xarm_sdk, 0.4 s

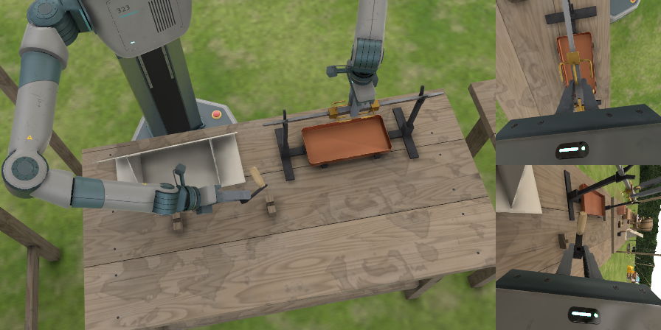R 634 23 158, 11 79 -60, 42 51 75, 22. L 569 436 219, 0 0 -100, -95 31 0, 18. Base. Camera 1164 -158 1492, -41 16 -90, 46 88 -5
right.set_servo_cartesian([634.4, 22.8, 157.6, 128.4, -16.1, 159.4])
right.set_gripper_position(144)
left.set_servo_cartesian([569.3, 436.0, 218.8, -180.0, 0.1, -107.9])
left.set_gripper_position(117)
base.move(0.0, 0.0, 0.0)

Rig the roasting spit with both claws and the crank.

right.set_servo_cartesian([605.1, 73.5, 193.5, 136.7, 7.3, 185.5])
right.set_gripper_position(1)
left.set_servo_cartesian([569.0, 435.8, 220.8, -179.9, 0.1, -107.9])
left.set_gripper_position(0)
